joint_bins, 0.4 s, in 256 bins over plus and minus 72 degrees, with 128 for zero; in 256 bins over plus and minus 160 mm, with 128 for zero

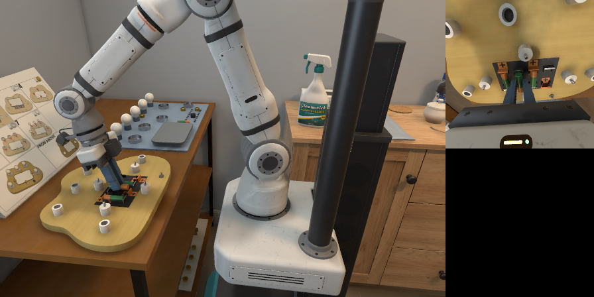R joints -14 15 116 5 64 10, 428 107 832, -28 1 -96, 1 -100 -1, 13. Torso joints 320. Base. Camera 78 702 1261, 12 -88 -46, -99 -13 0

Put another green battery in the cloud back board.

128 130 129 128 126 128 0 128 128 128 128
